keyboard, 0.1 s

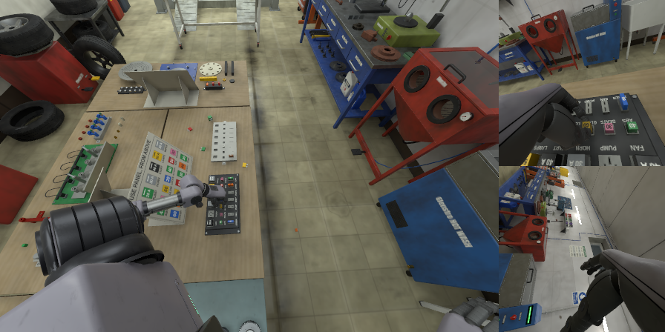R 507 494 -139, 95 30 -3, 19 -52 84, 96, tips 15 -12 123, 26 105 124, 5 106 125, -16 106 122, -40 102 103. L -149 852 244, 1 95 -30, -90 -12 -42, 0, tips 15 -36 124, 21 -56 125, 5 -45 63, -12 -43 56, -28 -40 51. Base. Camera 1763, 0 87 49, 100 0 0

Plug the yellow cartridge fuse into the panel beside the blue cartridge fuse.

L> f1
